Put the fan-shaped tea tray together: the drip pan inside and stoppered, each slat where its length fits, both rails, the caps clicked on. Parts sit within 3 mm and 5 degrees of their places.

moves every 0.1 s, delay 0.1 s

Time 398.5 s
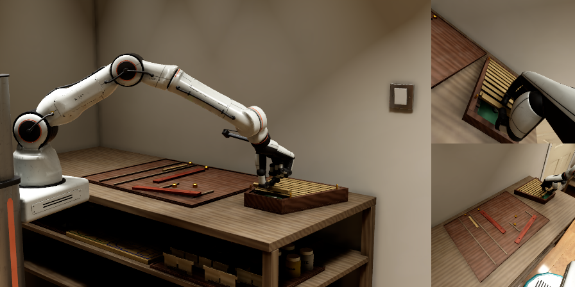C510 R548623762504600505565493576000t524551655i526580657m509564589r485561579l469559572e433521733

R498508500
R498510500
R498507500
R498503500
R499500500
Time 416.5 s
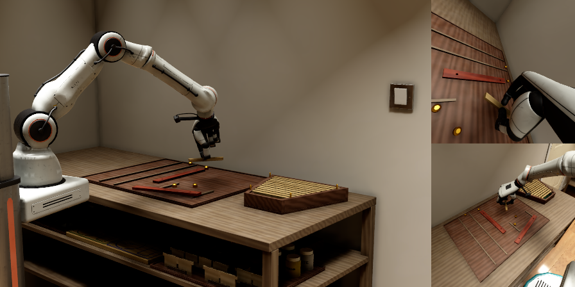C510 R493615844517598505485498599000t525551655i526580657m509563589r486560580l469559572e412504766

R526499456499513500500
R527499455499513500500
R526499455500513499500
R526499456500513499500
R526498456499514500500
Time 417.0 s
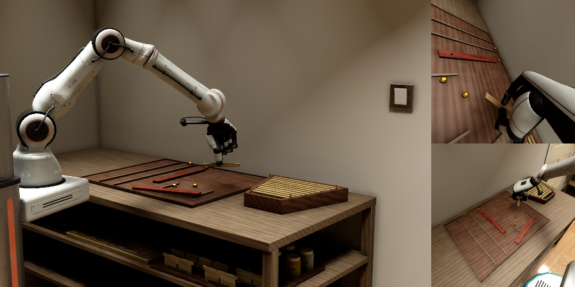C510 R508616819518598501510497599000t525551655i526580657m509563589r486560580l469559572e414501756

R526499456499514500500
R526499457500513499500
R526499456500513499500
R526499456499513499500
R526498456499513499500
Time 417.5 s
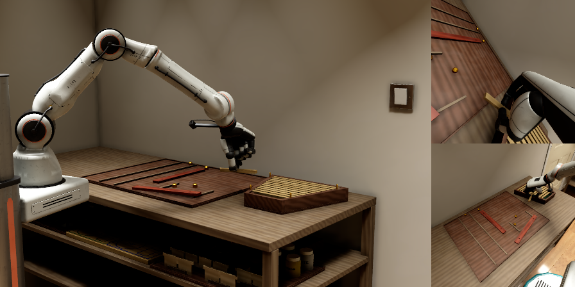C510 R523616795517598497535497594000t525551655i526580657m509563589r486560580l469559572e416502748

R526499456499513499500
R526499456500514499500
R526499456500514499500
R525500458499513499500
R523503461499512499500
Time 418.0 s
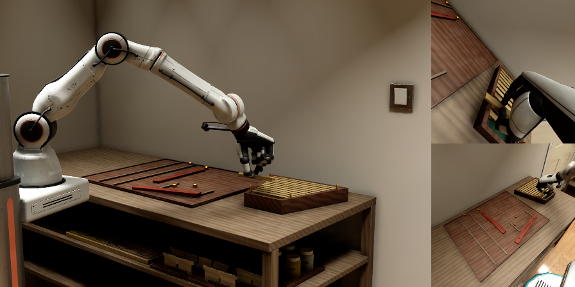C510 R538616770516598493558496581000t525551655i526580657m509563589r486560580l469559572e421505740

R519507469499509499500
R512513479499506499500
R506515489499504499500
R501512497
R499505501
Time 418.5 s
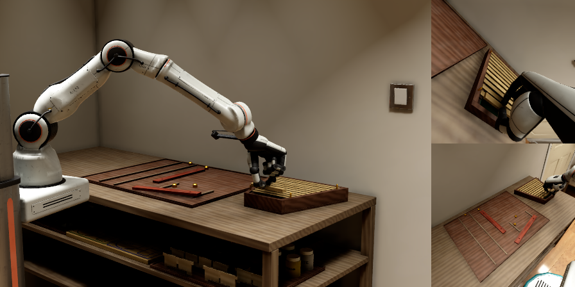C510 R545622757515598491568497573000t525551655i526580657m509563589r486560580l469559572e426510736

hold
hold
R499499500
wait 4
R498499501
hold
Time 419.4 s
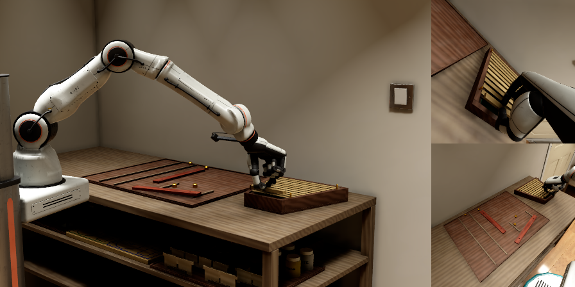C510 R545623757515598490568497573000t525551655i526580657m509563589r486560580l469559572e426510736

hold
hold
R498502501
R498505501
R497509500
R498509500501499500500
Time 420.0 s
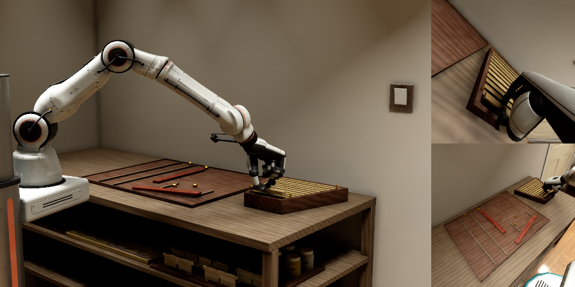C510 R545624758515598490568497573000t525551655i526580657m509563589r486560580l469559572e426511736

R498507500
R499503500
hold
R499500500
hold
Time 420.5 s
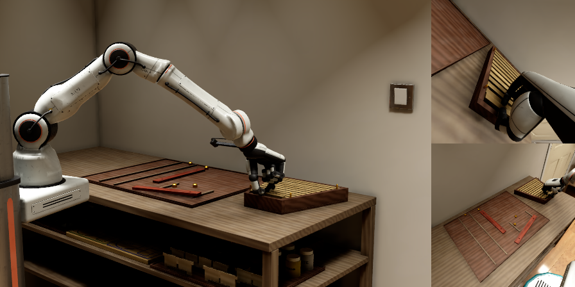C510 R545628758515598491567496574000t525551655i526580657m509563589r486560580l469559572e427512736

hold
hold
R499500499
R499500498500501500500
R499500497
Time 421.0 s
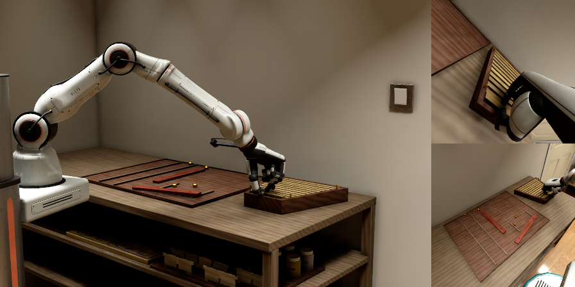C510 R545628758515598491567496574000t525551655i526580657m509563589r486560580l469559572e427512736

hold
R498499498
R498499498
hold
R498500499
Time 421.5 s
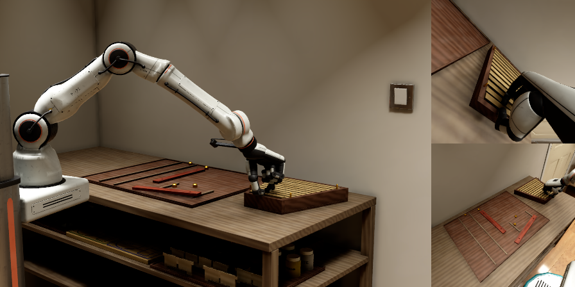C510 R544628757515598491568496573000t525551655i526580657m509563589r486560580l469559572e427512735

hold
R499500500
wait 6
Rt500502499i500497499
Rt500501500i500499500
Rt500499500i500501500
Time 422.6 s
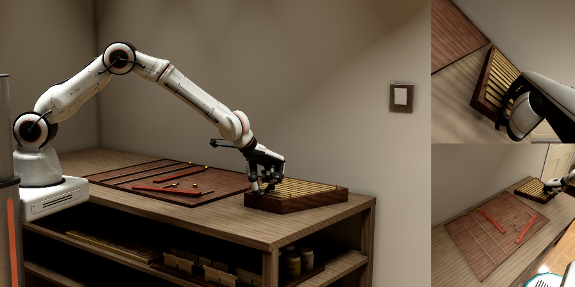C510 R544628757515598491568496573000t524551655i526580657m509563589r486560580l469559572e427512735

Rt500498500i500502500
Rt500497500i500503500
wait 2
Rt500498501i499502501
hold
Rt500498501
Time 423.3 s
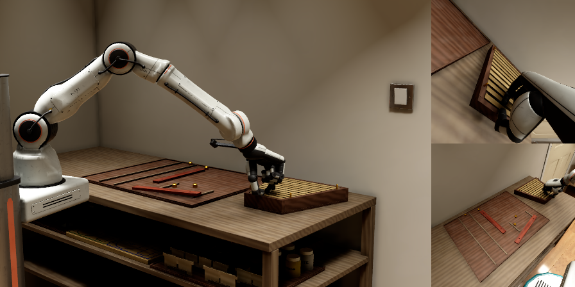C510 R544628757515598491568496573003t524549654i526583657m509563589r486560580l469559572e427512735

hold
Ri500502501
Rr501500500l499500500
Ri500502500
hold
Rt501498501r499500500l501500500
hold
R499499500t501496501i500502501
hold
R499497500i500501500
R499494500
R500487500501500502500t499500500m500500502r500500501l501499501
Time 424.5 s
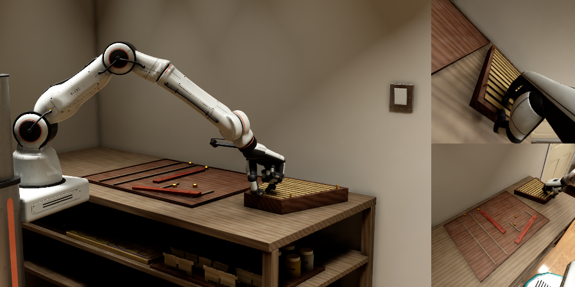C510 R544628757515598491568496573008t525545655i526586657m509563589r486560580l468559572e427512735

R501479500502500504500t499503500m500499508r500499502l501497504
R501477499504500506500t499503499m500499508r500498509l501497508
R501480498505500508500m500500509r500498506l500499506
R501486498504500508500m500500508l501499503
R500491499503500506500m500500507r500500503l501500502
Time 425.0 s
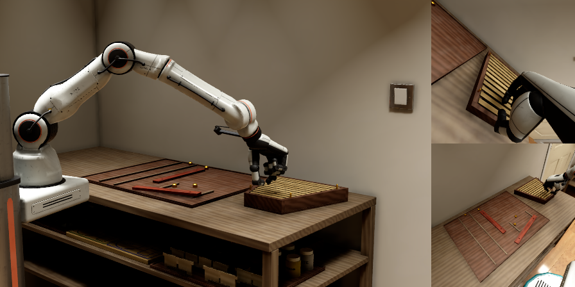C510 R544619757506600496568498573006t524547655i525586657m509562598r486558587l469556579e427512734

R499495500502500504500m500500503l501500502
Rm500500502r500500503l500500502
Rr499500503l500500503
Rr499500503
hold
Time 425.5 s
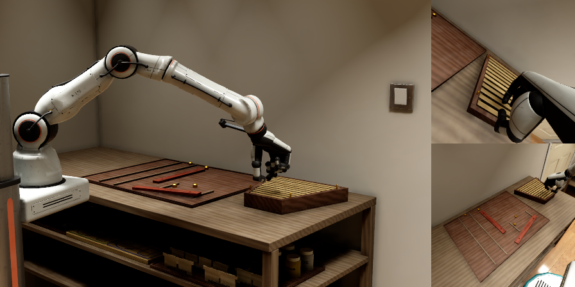C510 R544617757500600499568501573005t524547654i525586657m509562605r486558590l469556582e429515733

R497499503501501500500t500494500i499505499r500499502l501499501
R494499508501503500500t499489501i498511499
R488499515500506500500t500490501
R482498525499509500500t500494500
R478498529499511499500
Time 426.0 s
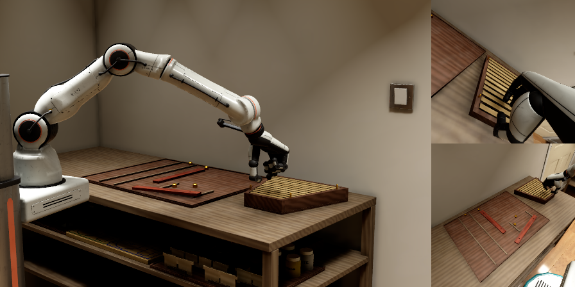C510 R542617760500600500572500570019t523538655i524596656m509562605r486557594l470555585e427512735

R478498530500511499500
R479499528500511500500
R482499525500510500500
R484498522500508500500
R485498519500507500500
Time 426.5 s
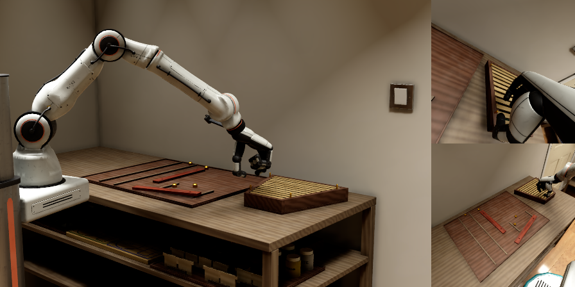C510 R532617776500600500585500553022t524536655i524597656m509562605r486557594l470555585e417502743

R486499517500506500500
R487499516500506500500
R489498514499505500500
R490499513499504500500
R491499512500504500500
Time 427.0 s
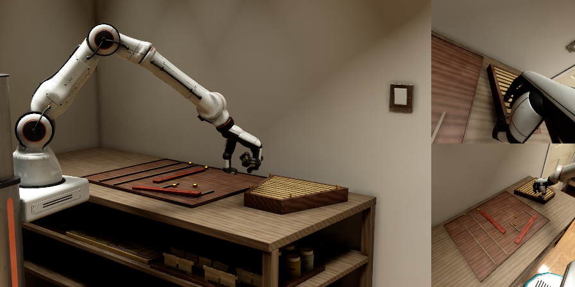C510 R525616785500600500591500543022t524536655i524597656m509562605r486557594l470555585e412498747

R491499511500504500500
R491499510500504500500
R491499510500504500500
R492499509500504500500
R493498509500503500500
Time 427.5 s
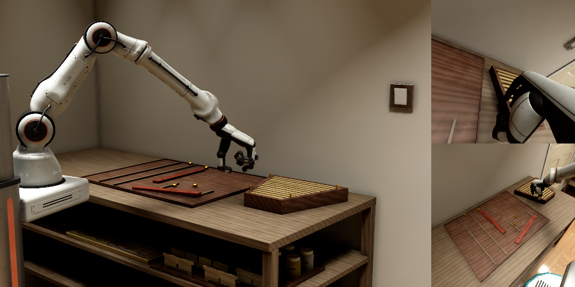C510 R520617791500600500594500535022t524536655i524597656m509562605r486557594l470555585e409496750

R493499509500503500500
R493499509500503500500
R493499509500503500500
R493499508500504500500
R493499508500504500500
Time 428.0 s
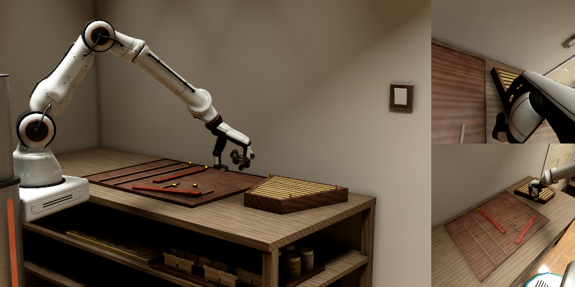C510 R518617796500600500595500530022t524536655i524597656m509562605r486557594l470555585e406495753

R492499509500503500500
R492499509500503500500
R492499509500504500500
R492499510500504500500
R491498511500504500500
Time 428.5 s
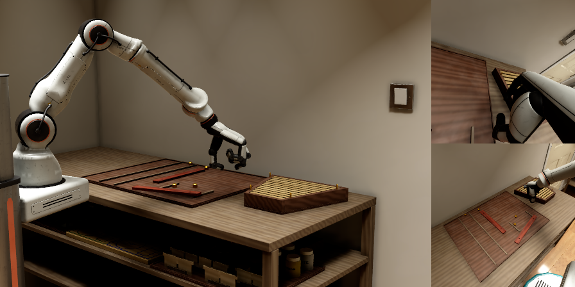C510 R514617801500600500598500522022t524536655i524597656m509562605r486557594l470555585e404494755

R490498512500504500500
R490499513499505500500
R489500514499506500500
R488499516500507500500
R485499519500507500500
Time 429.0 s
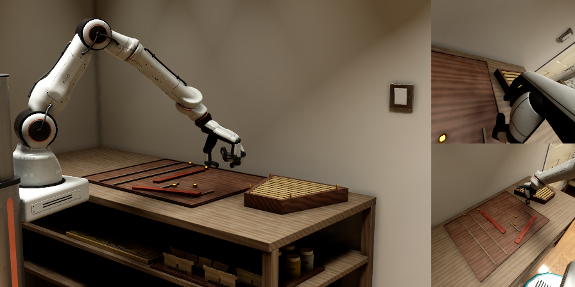C510 R509616808500600500599500513022t524536655i524597656m509562605r486557594l470555585e402494759

R483499523500508500500
R479499528500511500500
R476499533500513500500
R474499535500513500500
R473499537500514500500
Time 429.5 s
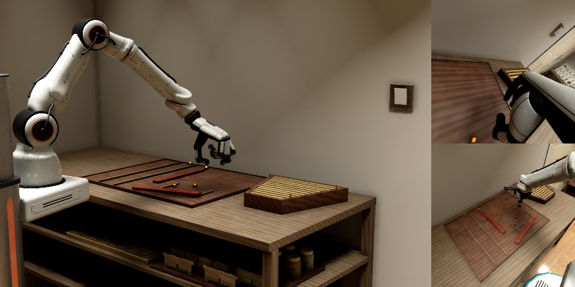C510 R499616822500600501600500494022t524536655i524597656m509562605r486557594l470555585e398494767

R474499536500514500500
R474500536499514500500
R474500535500513501500
R474500535500513501500
R475501534500513501500
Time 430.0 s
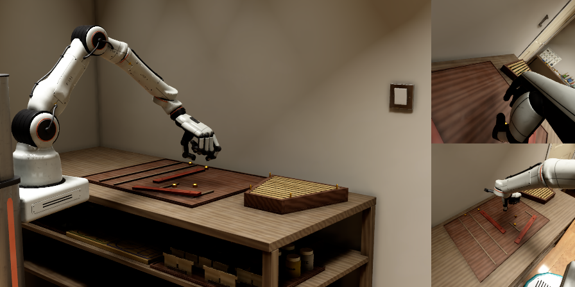C510 R485616842500600501595500468022t524536655i524597656m509562605r486557594l470555585e395500780

R474505536500514500500
R474513536500514500500
R474521536500514501500
R477528532500512501500
R483530524500509501500
